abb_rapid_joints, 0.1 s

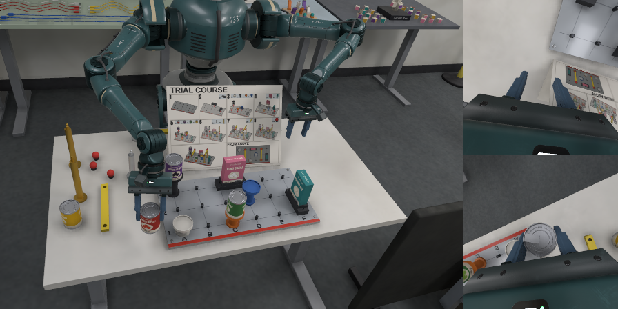R joints 81 36 -90 61 -110 63 42, 669 -307 124, 40 -9 -91, -20 -98 1, 52. L joints 107 57 -121 116 -88 72 57, 403 254 140, -1 0 -100, 1 -100 0, 52. Torso joints 424. Base. Camera 1332 -382 934, -70 30 -65, 29 95 12
T_ROB_R: MoveAbsJ [81.0,36.4,-90.0,61.3,-110.2,63.1,41.8], vmax, fine, tool0;
T_ROB_R: g_MoveTo 51.7;
T_ROB_L: MoveAbsJ [106.9,56.9,-120.5,115.7,-88.3,71.8,56.8], vmax, fine, tool0;
T_ROB_L: g_MoveTo 52.3;
Set_torso [424.0];
Set_base [0.0,0.0,0.0];

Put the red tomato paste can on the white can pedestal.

T_ROB_R: MoveAbsJ [81.4,36.2,-89.1,63.8,-107.8,62.9,34.3], vmax, fine, tool0;
T_ROB_R: g_MoveTo 37.5;
Set_base [0.0,0.2,0.0];
